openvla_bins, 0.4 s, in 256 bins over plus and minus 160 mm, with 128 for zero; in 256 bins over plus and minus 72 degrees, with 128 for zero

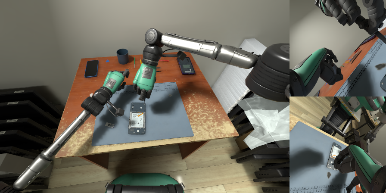R 7 -5 517, -10 53 84, -24 81 -54, 0, tips 13 38 125, 21 48 122, 4 54 123, -9 33 67, -19 34 62. L -93 -86 608, 26 -20 94, -38 88 29, 10, tips 17 -29 107, 18 -65 108, 6 -43 74, -10 -40 66, -21 -40 60. Base. Head 0 44. Camera 1258, 0 -60 -80

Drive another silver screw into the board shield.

128 129 130 127 129 129 1 128 128 128 128 128 128 128 128 128 128 128 128 128 128 128 128 128 128 128 128 128 27 128 128 128 128 128 128 128 128 128 128 128 128 128 128 128 128 128 128 128 128
